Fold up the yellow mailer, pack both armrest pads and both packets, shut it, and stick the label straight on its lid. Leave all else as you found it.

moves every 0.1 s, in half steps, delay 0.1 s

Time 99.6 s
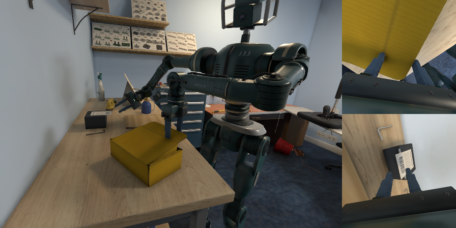C517 R420573496423549460453413484032e494498566 L504569403500600501553500585062e567515362

L466484446500402500500e496490500
L466484444500402500500e496488500
L468484444500402500500e494490502
L468484444500402500500
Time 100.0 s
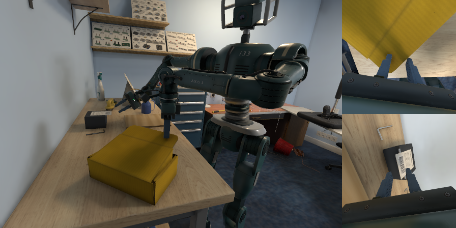C517 R420573496423550460453413484032e494498566 L497565392499600500484499599032e567513362

L470484448500406500500
L478488464500434500500
hold
hold
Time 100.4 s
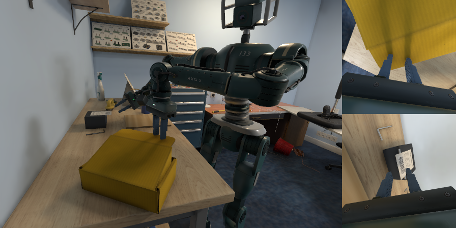C517 R420573496423550460453413484032e494498566 L492562383500600501433499575030e565512363

hold
R530496454496490504518 L500484500498500500500
R562492408492478510500 L500468500
R576490390490474512500 L500458500
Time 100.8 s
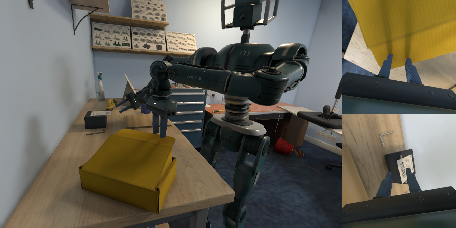C517 R424572489424547455455412483036e494499566 L492559383499600500433500575030e565511363

R574490392490472512500 L500462500
R574490392490472512500 L500478500
R574490392488472512500 L500492500
R574490392488474512500e484554472
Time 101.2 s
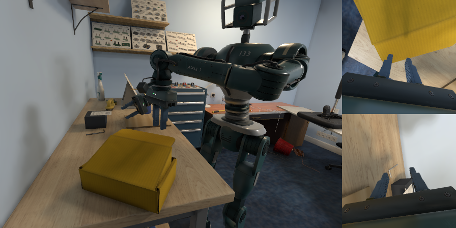C517 R440570466431536437467407483050e492507563 L492553383499600499433500575030e564508363

R576490394490474512500e482556462
R576490394490472512500
R578490394490472512500 L500502500
R576490394490472512500
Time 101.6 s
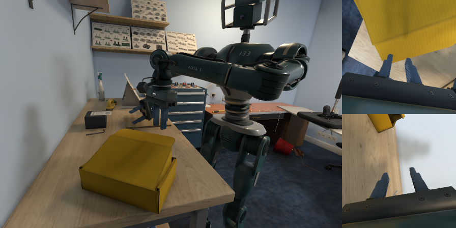C517 R457567443443525422479403485050e488520555 L492553383499600499433500575030e564508363

R576490394488472512500
R578490396490472512500
R578490396490474512500e494556430
R578488396490472512500e494550422
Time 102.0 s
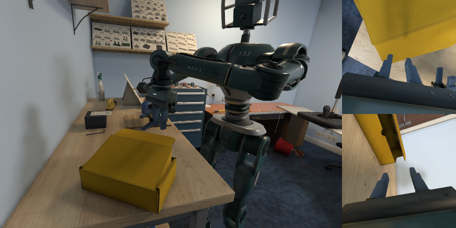C517 R474565420458513410491401490050e487534543 L492553383499600499433500575030e564508363

R572490404490474512500e498544426
R546494440494484506500
hold
hold
